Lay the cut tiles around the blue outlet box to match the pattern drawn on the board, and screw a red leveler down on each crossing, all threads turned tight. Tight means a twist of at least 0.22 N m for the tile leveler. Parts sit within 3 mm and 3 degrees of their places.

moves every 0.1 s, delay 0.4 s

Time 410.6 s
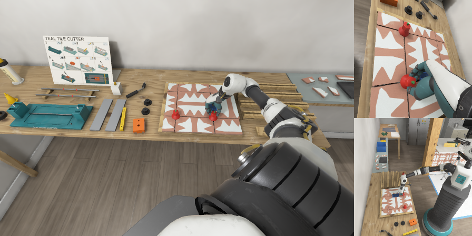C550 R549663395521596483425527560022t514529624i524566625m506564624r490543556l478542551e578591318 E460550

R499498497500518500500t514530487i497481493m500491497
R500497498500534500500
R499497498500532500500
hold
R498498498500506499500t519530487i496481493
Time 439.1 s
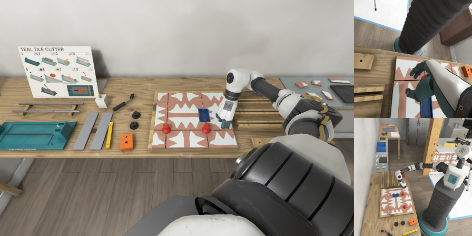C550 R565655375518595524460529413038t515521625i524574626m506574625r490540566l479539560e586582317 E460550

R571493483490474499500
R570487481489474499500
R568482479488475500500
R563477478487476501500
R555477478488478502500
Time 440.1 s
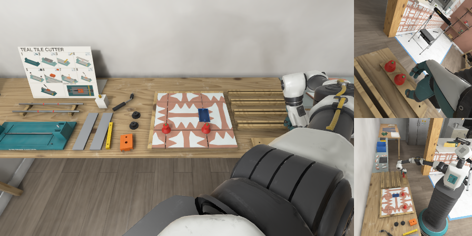C550 R633650361503600504542502409040t515519625i524574626m506574625r490540566l479539560e593567316 E460550

R504504494505497505500e501490500
R503502495504498503500e501495500
R500498496e501498499
R497496496501500501500
hold
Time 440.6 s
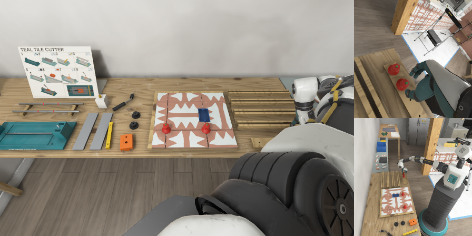C550 R637653360495599510549511414040t515519625i524574626m506574625r490540566l479539560e595561316 E460550

hold
hold
hold
hold
hold
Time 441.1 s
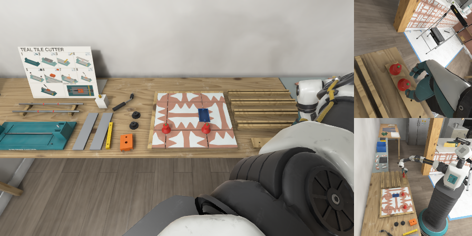C550 R639654359492599513549515414040t515519625i524574626m506574625r490540566l479539560e595560316 E460550

R496495498
R494495499500499499500 B499499499
R493495499e501503498 B498499498
R493496500e502505496 B498499497
R493496499e502506497 B498499497
R492496500500499500500e501504499 B498499497
R492495500e500504499
R492495500 B498499498
R492495500 B498499498
R494496499 B498500498
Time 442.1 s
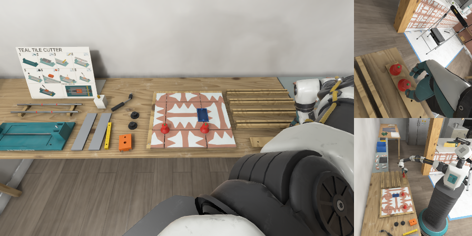C550 R637654361493599513550515415040t515519625i524574626m506574625r490540566l479539560e595561315 E460550

hold
hold
hold
hold
hold
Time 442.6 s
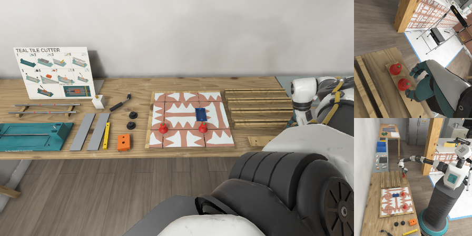C550 R635654362493599513551515415040t515519625i524574626m506574625r490540566l479539560e595562315 E460550

hold
hold
B497499496
B489496487
B480491476
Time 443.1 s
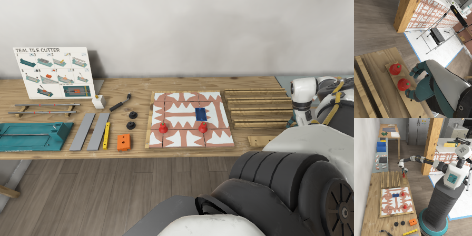C550 R635654362493599513551515415040t515519625i524574626m506574625r490540566l479539560e595562315 E460550

B472488467
B467487462
B467487463
B472489468
B482493478
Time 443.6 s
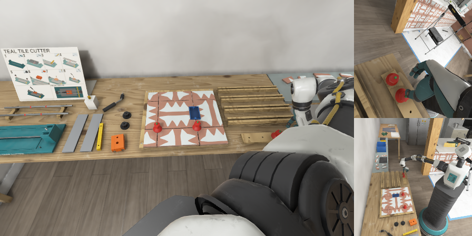C550 R636654362493599513551515415040t515519625i524574626m506574625r490540566l479539560e595562316 E460550

B492497490
hold
hold
R498496496
hold
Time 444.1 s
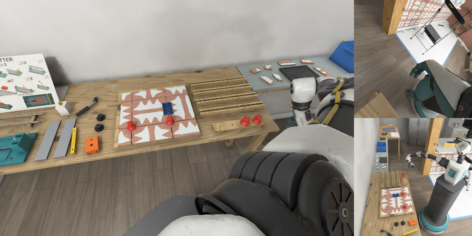C550 R633655363492599514551516415040t515519625i524574626m506574625r490540566l479539560e592562317 E460550

hold
hold
hold
hold
hold
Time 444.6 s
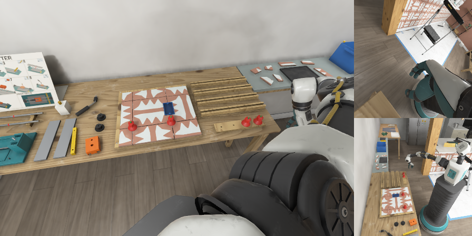C550 R635654362493599513551515415040t515519625i524574626m506574625r490540566l479539560e596562315 E460550

R488496502501499500500
R480496507501498501500
R470495514502497501500
R464495518502496502500e498503502
R461495520503496502500e498510500
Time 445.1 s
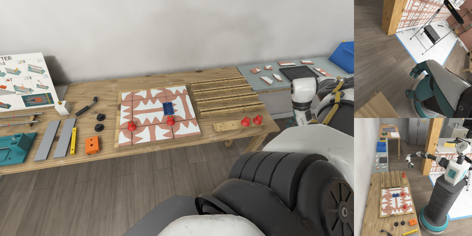C550 R635654362493599513551515415040t515519625i524574626m506574625r490540566l479539560e595562315 E460550

R462496519503496502500
R463496518502496501500
R461497521502495502500
R458497524503495502500
R456497525503495502500
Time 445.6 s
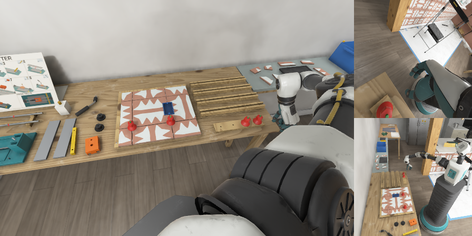C550 R619654372489598516555520419040t515519625i524574626m506574625r490540566l479539560e594562317 E460550

R457498525503495502500
R467505519
R480512511502498501500
R491512503
hold
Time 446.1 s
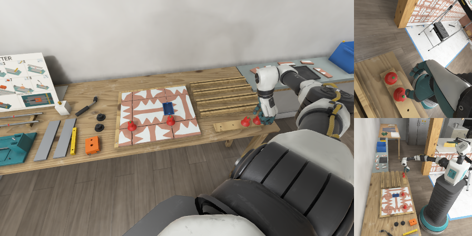C550 R600653383484597519561525425040t515519625i524574626m506574625r490540566l479539560e590572318 E460550

R499499499
hold
hold
R500503498
R500509498
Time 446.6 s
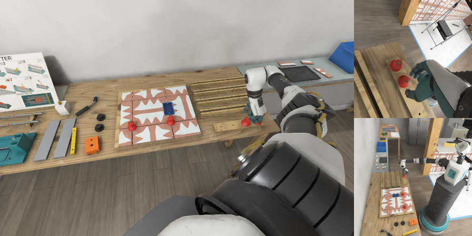C550 R592658388482596520563527427040t515519625i524574626m506574625r490540566l479539560e583580321 E460550

R500513499
R501513499
R500512499
R500510499t500507500i500494500m500495500
R499506498
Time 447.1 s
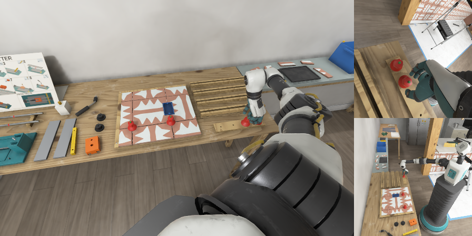C550 R593661388482596520563527427040t515519625i524574626m506574625r490540566l479539560e582582321 E460550

R499502498t500506500i500493500m500495500
Rt500505500i500493500m500495500
Rt500501500i500498500m500495500
Rm500495500
Rt500506498i499495498m500499499
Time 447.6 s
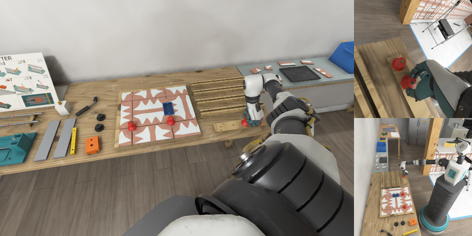C550 R593666388482596520563527427030t515525625i524569626m506570625r490540566l479539560e578585322 E460550

Rt501512497i499493498m500498498r500500498l500500498
Rt501517496i499491498m500496498r500500497l501500497
Rm500495498
Rr500500497l501501497
Rm500494498r500500497
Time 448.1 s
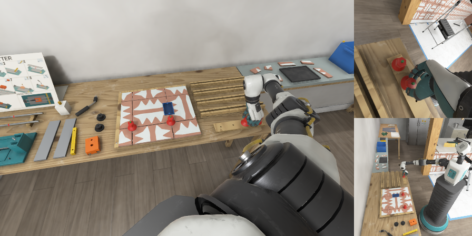C550 R593667388482596520563527427027t515525625i524566626m506567625r490540566l479539560e578585322 E460550

Rl500500498
R499498498r500500497l500500498
R499498497
Rt503514496r500501497l500501498
hold
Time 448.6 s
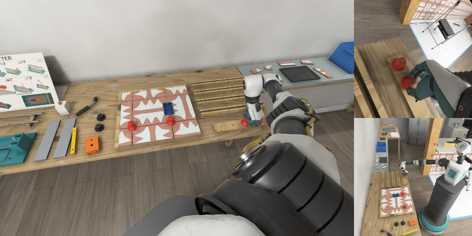C550 R593667388482596520563527427025t514527625i524566626m507567625r490540561l479540555e578585322 E460550

hold
R499487498r499501498l500501498
R499477499501499500500
R494470502501493502500
R487472505501484504500t502514497r500502499
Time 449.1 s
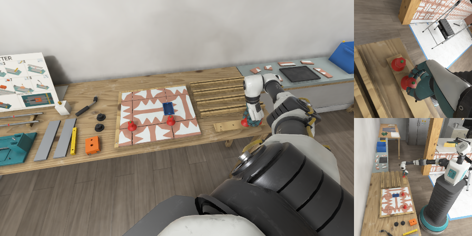C550 R593667388482596520563527427025t515527624i525566626m507567625r490541558l479541553e579585322 E460550

R477482510501470506500
R468493514501458508500
R462498515502451508500
R460498514502449507500
R460497511503448506500
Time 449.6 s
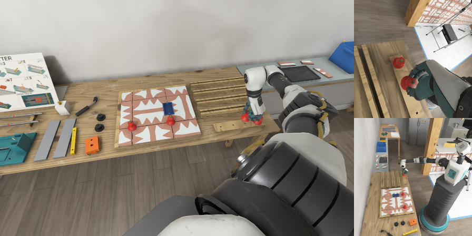C550 R590656390476595518572530437025t515527624i525566626m507567625r490543556l478542551e584580321 E460550

R459496509503448504500
R460495506504447502500
R462495504504448500500
R463495502505448499500
R464494501506449498500
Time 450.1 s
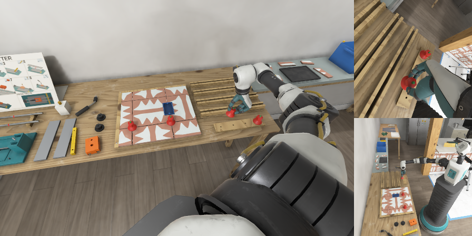C550 R570655395459591492590542513025t515527624i525566626m507567625r490543556l478542551e585580320 E460550

R466493501506451496500
R470492500506456495500
R475493500506464496500
R482495499505474497500
R490497499503486498500
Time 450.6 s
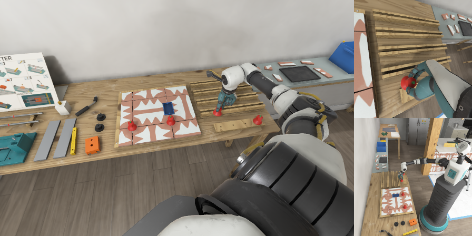C550 R553654396480593470545537581025t515527624i525566626m507567625r490543556l478542551e584582319 E460550

hold
R499498499
R499498499500500501500
hold
R500498499
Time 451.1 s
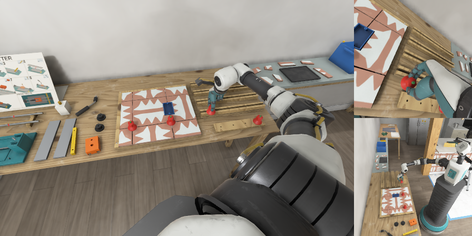C550 R544652397500596472504528596025t515527624i525566626m507567625r490543556l478542551e584583319 E460550

hold
B502499503
B507498513
B514497528
R497500502500500499500 B522495543
B529494556
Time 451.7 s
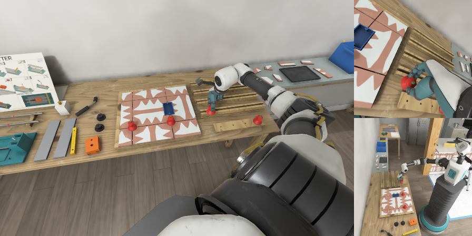C550 R544652397499596472503528596025t515527624i525566626m507567625r490543556l478542551e584583319 E460550

B534493565
B538493572
R499498499 B539492574
B539492575
B537493572
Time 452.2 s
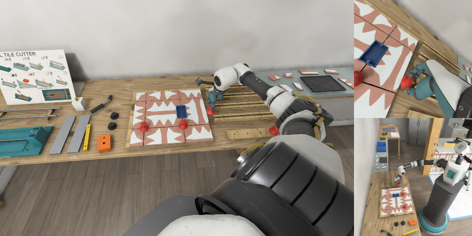C550 R544652398499596472503528596025t515527624i525566626m507567625r490543556l478542551e582584320 E460550

B534494566
B529494556
B522495542
B515497529
B507499514
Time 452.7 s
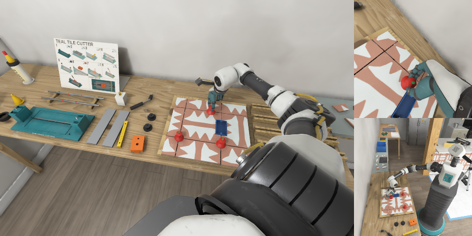C550 R544652396499596472503528596025t515527624i525566626m507567625r490543556l478542551e584583318 E460550

hold
hold
hold
hold
Rt503514496i498491497m499494498
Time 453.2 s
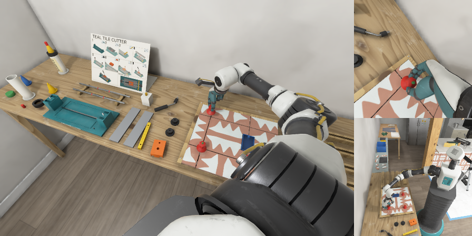C550 R545652395500596472503528596025t515527624i525566626m507567625r490543556l478542551e585582317 E460550

hold
hold
hold
hold
R501505499500498500500
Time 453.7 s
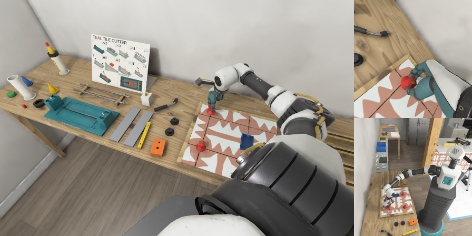C550 R544652397499596472503528596025t515527624i524566626m506567625r490543556l478542551e584583319 E460550

R502513500500496500500
R503518500500495500500
R503516500501496500500
R501509499t501513497m500495498
R500502498500499500500
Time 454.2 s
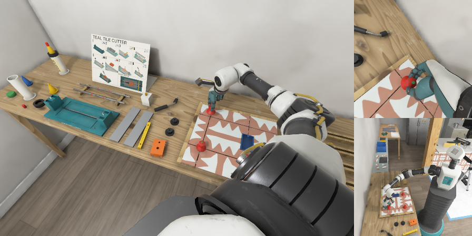C550 R545652397500596472503528596025t516527624i524566626m506567625r490543556l478542551e584583319 E460550

hold
R499498499
hold
R499500499501500500500
R499504499502500501500
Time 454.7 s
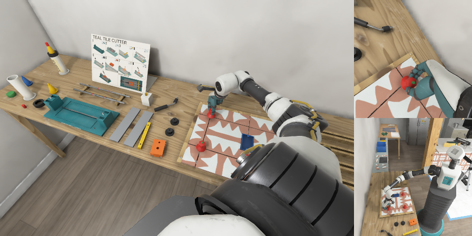C550 R546659397501596472497528596025t516527624i524566626m506567625r490543556l478542551e582587318 E460550

R500506500503500501500
R500507500503500502500
R500505500503509501500
R500503499502525501500
R501500498501539500500
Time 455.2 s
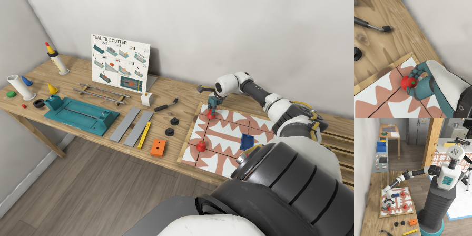C550 R546661397500597474497526596025t516527624i524566626m506567625r490543556l478542551e582588317 E460550

R501500498500548500500
R501500498500554500500
R501500498500557500500
R502499497499559500500
R502499497499561500500
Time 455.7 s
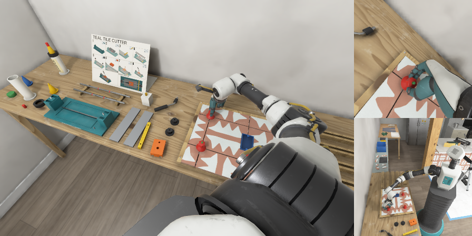C550 R546663397490597479531523592025t514526624i524565625m506567625r490543556l478542551e582589317 E460550

R501500497499561501500
R501499496499561501500
R500499496499561501500
R499499496499561501500t505515497
R499499495500560501500
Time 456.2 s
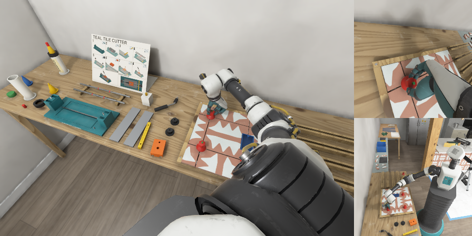C550 R547663397476597496594524524025t514526624i524565625m506566624r490543556l478542551e571596321 E460550

R498499495500561501500
R498500496501560501500
R497499496501560501500
R496499497501561501500
R496499498500561501500
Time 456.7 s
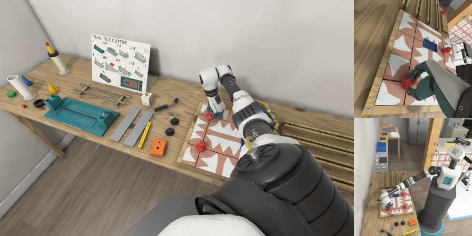C550 R547663396482596519568526431025t513526625i524564625m506566624r490543556l478542551e558595328 E460550

R496499498500561500500
R496499499500561500500
R496499500501560500500
R497499500501560501500
R498499501501559501500
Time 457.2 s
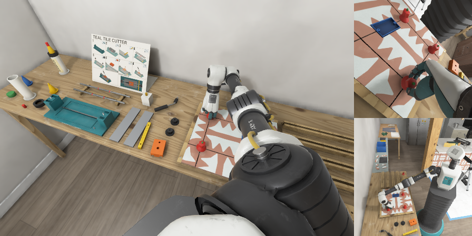C550 R546663396507596526475527407025t514525625i524565625m506566624r490543556l478542551e552589334 E460550

R498499501501557501500
R499499501501556500500t505516496i499493498m500496499
R499499502501554500500
R499499502501553501500
R500499501501551501500
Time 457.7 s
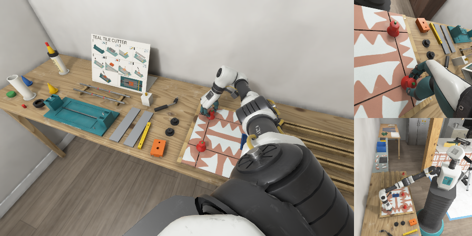C550 R545663397526596507408527472025t514525625i524564625m506566624r490543556l478542551e560592330 E460550

R500499501501549501500
R500499501501546500500
R500499501501539500500t503509498i499496499m500498499
R499499500500522500500t501502500i500499500m500499500
Rt500498500i500502500m500502500
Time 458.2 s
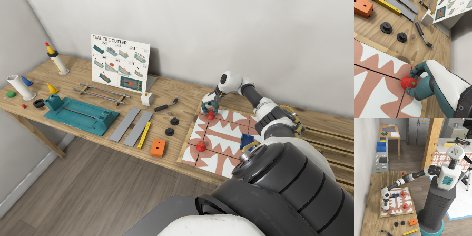C550 R545663397522596484421527555025t514525625i524565625m506566624r490543556l478542551e573594321 E460550

R499499499t500496500i500504500m500504500
R500499498500494500500t501494499i500508500m500508500r500499501l500499501
R500498497500478499500i500507500m500506500r500499502
R499498496500463499500t501498500m500503501r500498506l501498505
R498498496500454499500r500499504l501499504
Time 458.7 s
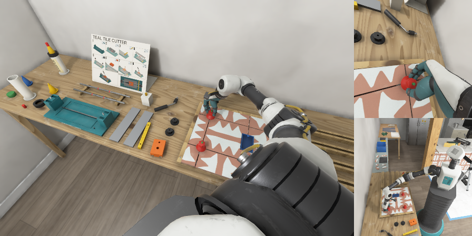C550 R545663398513596476451527583029t514523625i524566625m506567625r490543556l478542551e578592318 E460550

R498498497500451500500t500501500r500499506
R498498497499450500500t500501500r500499505l500500502
R499498496500448500500
R499498496500446500500l500500502
R500498496500444499500r500500501
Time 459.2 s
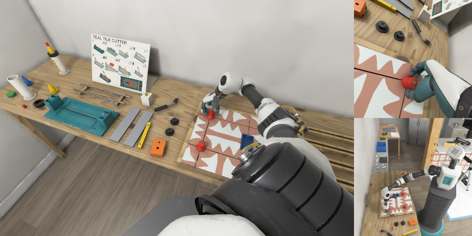C550 R546663397524596486417528548040t515519625i524573625m506574625r490541561l479540555e575593320 E460550

R500498496500443499500l500500502
R501498496500441499500
R502497496500439500500
R502497496499438500500l501500501
R503497496500437499500
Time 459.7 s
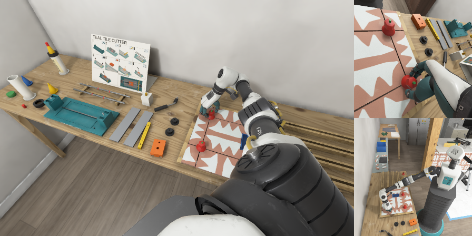C550 R545663397525596511411527463039t515519624i524573625m506574625r490540566l478540558e561592328 E460550

R503497497500437499500
R504498498500437499500
R504497499500437500500
R503498500500437500500
R503498501500437499500
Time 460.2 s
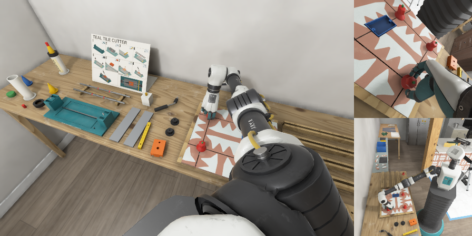C550 R546663396503596527488528405039t515519624i524573625m506574625r490540566l479539559e552588334 E460550

R501498501500438499500
R500498501500438500500
R500498502499437500500
R500498502500437500500
R499498501500438500500
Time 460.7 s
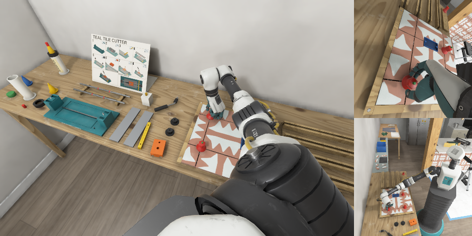C550 R546663397477596516579528446039t515519624i524573625m506574625r490540566l479539559e558595328 E460550

R498498501500438500500
R497498501500437500500t500502500m500498500
R497498501500452500500t500505500i500496500m500495500
R498498500500475500500t500505500m500495500
R499498499500492500500t500505500i500496500m500495500
